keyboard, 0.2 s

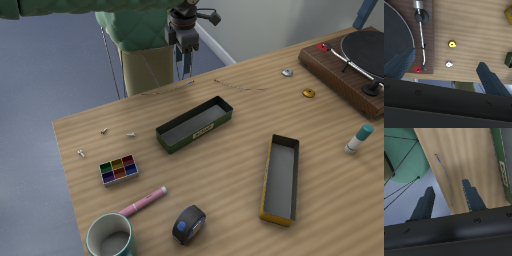R -12 477 629, -1 100 -1, 38 0 -93, 50. L 443 299 576, 0 100 0, -94 0 -33, 110. Camera 576, 3 78 63, 100 -3 0

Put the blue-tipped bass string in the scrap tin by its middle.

R> a1 f4
